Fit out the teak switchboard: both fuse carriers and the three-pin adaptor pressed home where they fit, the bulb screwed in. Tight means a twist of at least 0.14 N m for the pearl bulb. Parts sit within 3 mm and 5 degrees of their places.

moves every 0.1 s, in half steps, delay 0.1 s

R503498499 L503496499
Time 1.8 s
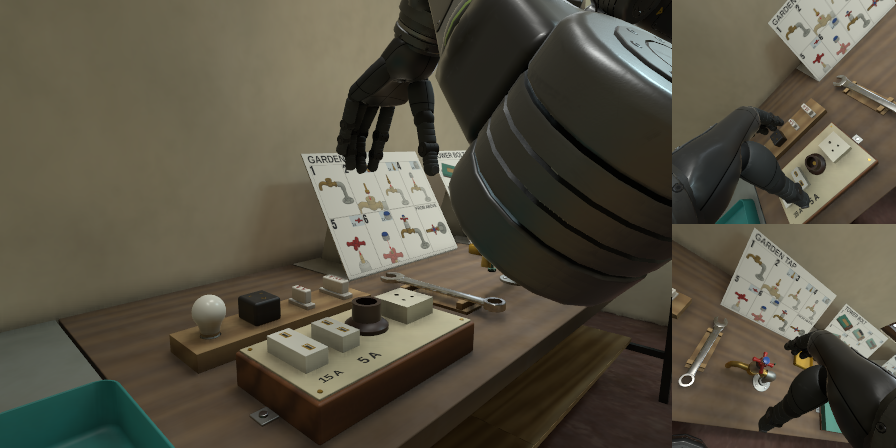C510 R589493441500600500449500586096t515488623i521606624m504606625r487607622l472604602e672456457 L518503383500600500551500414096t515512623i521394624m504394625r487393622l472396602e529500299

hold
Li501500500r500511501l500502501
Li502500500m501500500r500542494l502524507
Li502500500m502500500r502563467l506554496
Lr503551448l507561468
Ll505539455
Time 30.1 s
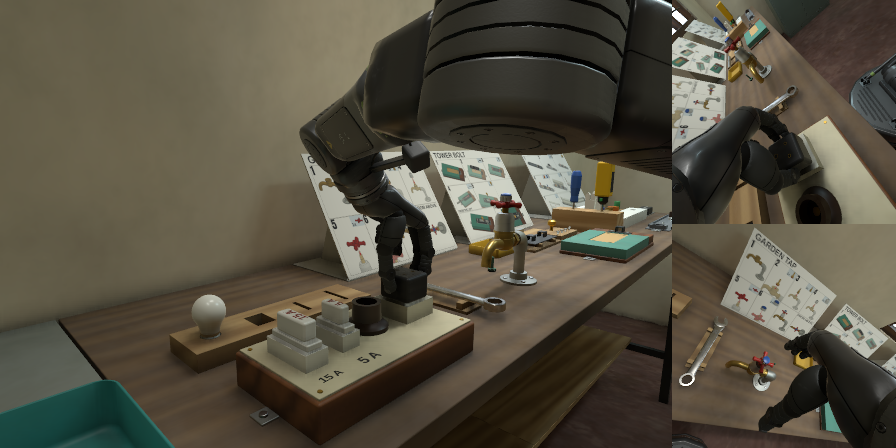C510 R590493441500600500449500586096t515488623i521606624m504606625r487607622l472604602e672456457 L523544397502600498427500432040t515481624i524427625m506427625r490457556l478459551e525487312

L501512498
L501504498
L501498498
L501492498
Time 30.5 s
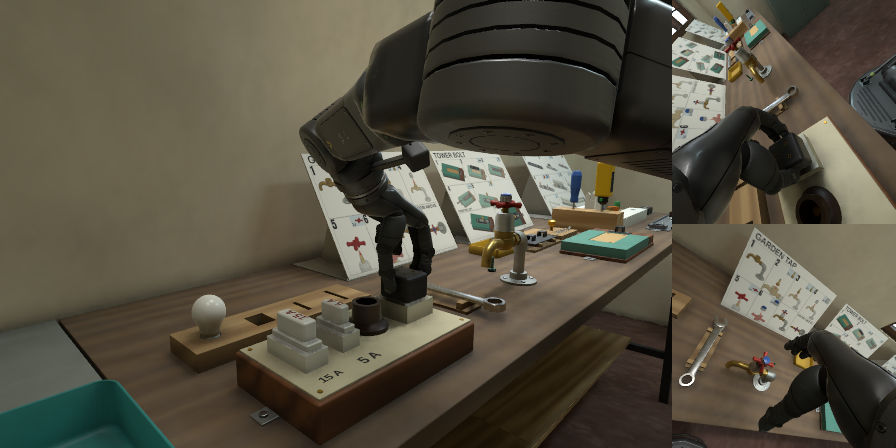C510 R589493441500600500449500586096t515488623i521606624m504606625r487607622l472604602e672456457 L523544397502600498427500432040t515481624i524427625m506427625r490457556l478459551e525487312

hold
Lt504461486m500520493
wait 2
L503496499t502470491i498516496m499515495
L503498499t500489498i499505499m499505499
Lt500501500i500499500m500499500
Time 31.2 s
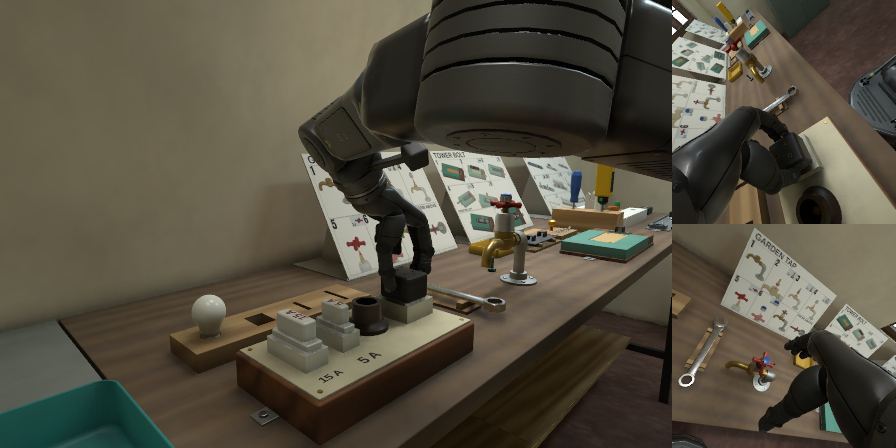C510 R589493441500600500449500586096t515488623i521606624m504606625r487607622l472604602e672456457 L523543397502600498427500432040t515481624i524426626m507426625r490457556l478459551e525487312

Lt500501500i500499500m500499500
Lt500501500i500498500m500498500
Lt500502500i500498500m500498500
Lt500506500i500495500m500495500r500501501l500501501
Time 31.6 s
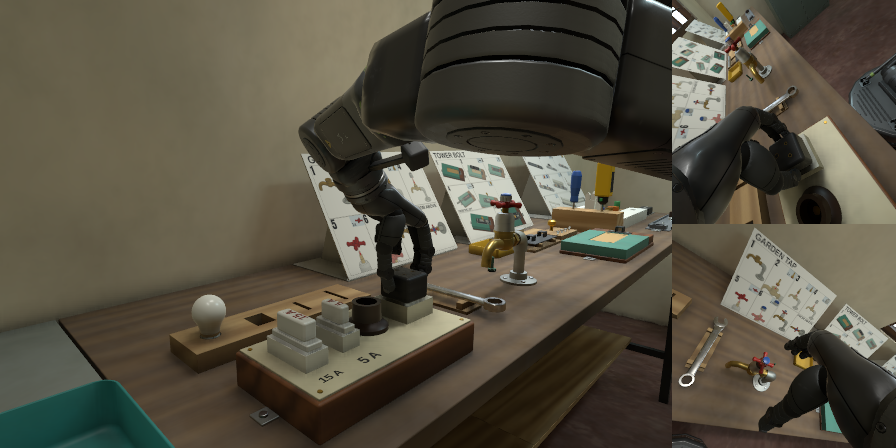C510 R589493441500600500449500586096t515488623i521606624m504606625r487607622l472604602e672456457 L523543397502600498427500432045t515484624i524424626m507424626r490457556l478459551e525487312

Lt500508500i500492500m500492500r500501502
L503498499t500505500i500495500m500495500r500502506l501502505
Lr500501504l501501504
L503494499t500499500r500501506
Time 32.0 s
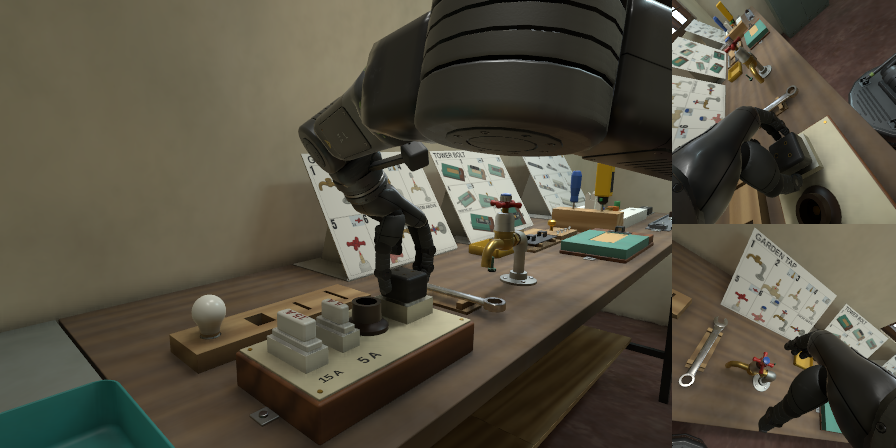C510 R589493441500600500449500586096t515488623i521606624m504606625r487607622l472604602e672456457 L523543397502600497427500432059t515490624i524417626m507417626r490459560l478460554e525487312

L503476499r500501505l500500502
L496454500500496500500
L464444497500478500500l500500502
L430448492500458500500r500500501
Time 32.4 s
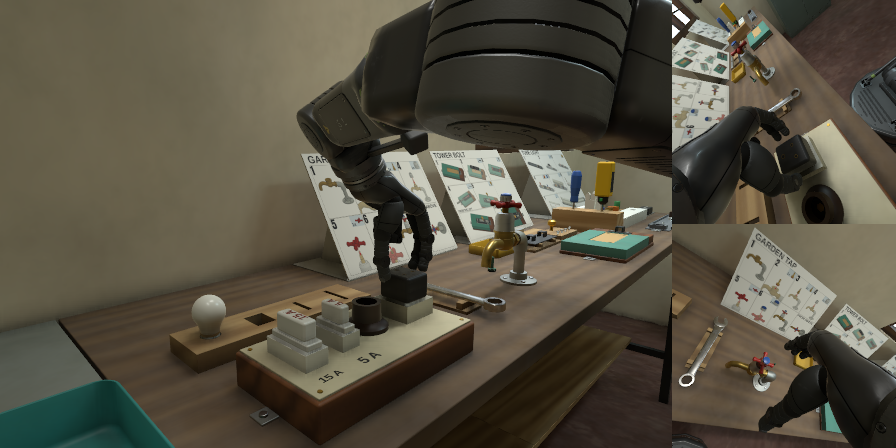C510 R589493441500600500449500586096t515488623i521606624m504606625r487607622l472604602e672456457 L522538397502600497429500430058t515489624i524417626m507417626r490460565l478461557e525486312

L399468490499440502500l501500502
L383488488499426502500
L378496489498418503500
L376498488500412504500l500500501
